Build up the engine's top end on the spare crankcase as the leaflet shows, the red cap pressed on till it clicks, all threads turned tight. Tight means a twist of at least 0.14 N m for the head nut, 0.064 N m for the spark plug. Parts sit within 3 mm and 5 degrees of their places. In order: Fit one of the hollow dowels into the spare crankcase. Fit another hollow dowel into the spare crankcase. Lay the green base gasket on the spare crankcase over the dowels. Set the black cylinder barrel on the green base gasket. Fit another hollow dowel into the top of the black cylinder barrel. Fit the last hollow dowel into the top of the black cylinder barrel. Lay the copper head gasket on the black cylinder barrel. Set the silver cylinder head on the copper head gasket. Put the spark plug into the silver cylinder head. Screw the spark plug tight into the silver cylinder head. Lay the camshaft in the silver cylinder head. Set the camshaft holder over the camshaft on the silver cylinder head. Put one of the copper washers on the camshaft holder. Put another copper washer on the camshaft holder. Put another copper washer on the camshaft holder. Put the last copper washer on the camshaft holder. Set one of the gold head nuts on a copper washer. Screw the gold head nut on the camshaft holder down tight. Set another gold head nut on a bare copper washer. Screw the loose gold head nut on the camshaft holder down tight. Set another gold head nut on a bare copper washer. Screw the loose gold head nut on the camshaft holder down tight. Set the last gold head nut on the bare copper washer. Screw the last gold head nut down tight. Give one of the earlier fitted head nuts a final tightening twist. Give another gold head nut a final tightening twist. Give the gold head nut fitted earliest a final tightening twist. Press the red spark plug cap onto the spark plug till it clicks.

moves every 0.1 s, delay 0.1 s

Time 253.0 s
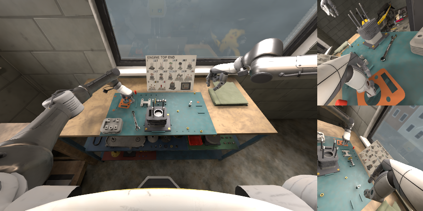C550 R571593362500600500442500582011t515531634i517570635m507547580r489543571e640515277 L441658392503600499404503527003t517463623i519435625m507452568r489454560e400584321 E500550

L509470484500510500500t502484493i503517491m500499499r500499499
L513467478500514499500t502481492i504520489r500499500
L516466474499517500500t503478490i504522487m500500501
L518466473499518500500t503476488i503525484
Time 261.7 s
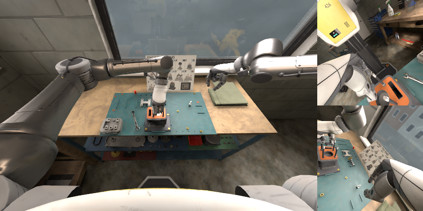C550 R570593362500600500442500582011t515531634i517570635m507547580r489543571e640515277 L495615342496600498509503600015t516471622i517427624m507453580r489457572e424555336 E500550

L499490499
hold
hold
hold
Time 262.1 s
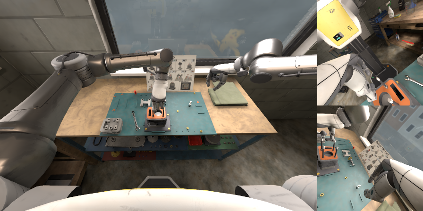C550 R570594362500600500442500582011t515531634i517570635m507547580r489543571e640515277 L495612342496600497509503600015t516471622i517427624m507453580r489457572e424554336 E500550

Lt500501501i500497500m500499501
Lt497513508i499480503m499496510r500500506
Lt493534511i500460501m497471535r499490528
Lt491552502i504447494m499429539r498451548
Lt492556485i506452487m500413521r500410534
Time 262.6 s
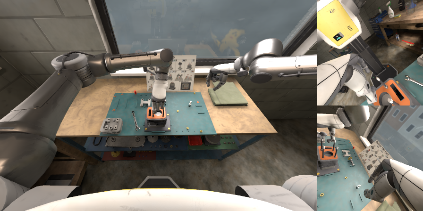C550 R570594362500600500442500582011t515531634i517570635m507547580r489543571e640516277 L495612342496600497509503600056t512492633i517399627m505441604r487454589e424554336 E500550

Lt496538481i507468486m502431498r501411508
Li505485491m502468490
Lt498516489m501489494
Lr500495496
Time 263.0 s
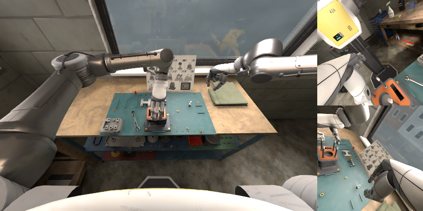C550 R570594362500600500442500582011t515531634i517570635m507547580r489543571e640516277 L495612342496600497509503600104t508519626i524358612m506360614r489360611e424554336 E500550

Lm500498499
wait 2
Lt500501498
L495500497t500499500i500504503m500504503r500503503
L488500494500499500500t501495503i500507507m500507507r500506507
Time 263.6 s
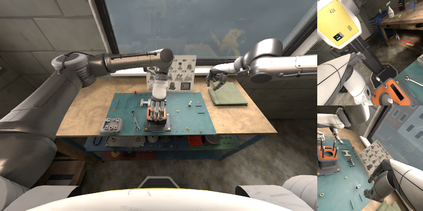C550 R570594362500600500442500582011t515531634i517570635m507547580r489543571e640516277 L495612341495600497509503600104t506539615i525358612m507358613r489358609e424554336 E500550

L477500490t501492507i500510509m500510509r500510509
L465501486501499500500t501489509i500511510m500511510r500511510
L455502482502499500500t501488508i500511509m500511509r500511509
L448503480501498501500t501489506i500511509m500511509r500511509e450497483
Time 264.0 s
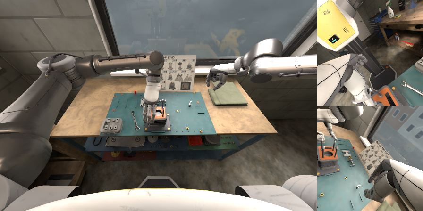C550 R570594362500600500442500582011t515531634i517570635m507547580r489543571e640515277 L481612336496600499507501600104t507528624i525371624m506370624r489370620e409554332 E500550

L445507481501498501500t501491504i500512508m500511508r500511508e452497480
L445512486501498501500i500506504m500505504r500505504e453501477
L445518492501498501500t501496501i500505503m500505503r500505503e456504475
L447524498501498501500t500496501
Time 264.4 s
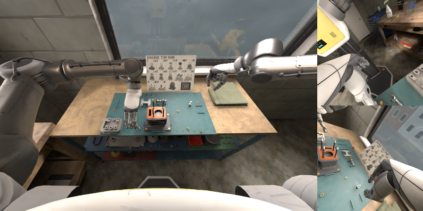C550 R571593363500600500442500582011t515531634i517570635m507547580r489543571e640515278 L459617331495600501504499600104t508518628i525381631m506380632r489379628e388553323 E500550

L450530504t499497501i500507502m500505501
L454534509501499501500t500502499i500501500m500501500
L456536513502498501500t500500501
L458537515502498501500t500493502i500502501m500501501
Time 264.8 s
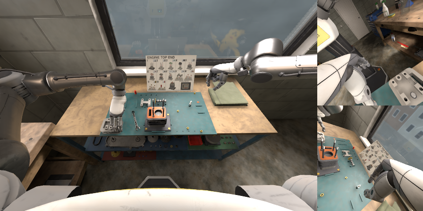C550 R571593363500600500442500582011t515531634i517570635m507547580r489543571e640515277 L439631334494600502502498600104t508517629i525384632m506383632r489382629e377559313 E500550

L461536515502498501500t500482504i500509503m500505501
L465533513502499501500t500498500i500499500m501500500e494512492
L471527511502499501500t499506499m500498500e496509494
L480518508m500496499e498505497
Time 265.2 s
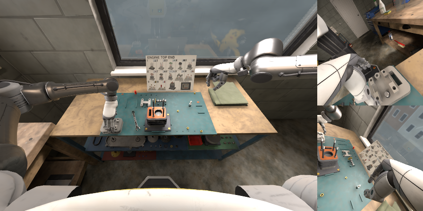C550 R571593363500600500442500582011t515531634i517570635m507547580r489543571e640515277 L424646340494600504500496600104t509511631i525385633m507384633r489382629e373564308 E500550

L488510504502500501500e500504499
L495504501
hold
hold
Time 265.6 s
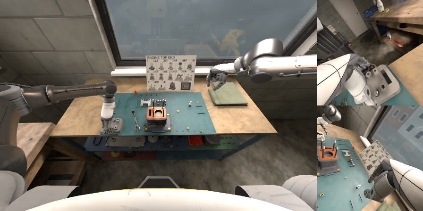C550 R571593363500600500442500582011t515531634i517570635m507547580r489543571e640516278 L421649342493600505500495600104t508515631i525383632m507382632r489382629e372565308 E500550

hold
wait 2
L501499500
hold
hold
